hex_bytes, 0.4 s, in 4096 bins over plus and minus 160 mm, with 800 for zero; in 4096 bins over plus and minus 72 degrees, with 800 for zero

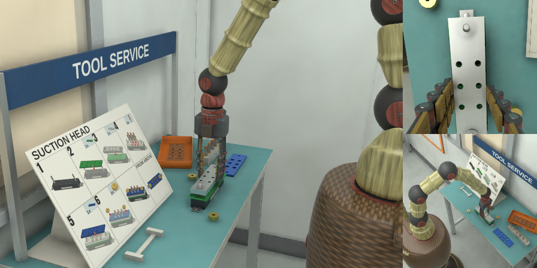R 40 536 1158, 0 100 0, -94 0 34, 45. Base. Camera 605, 1 34 94, 100 -3 0

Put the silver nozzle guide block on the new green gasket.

8047FE86C800800800B9C800800800
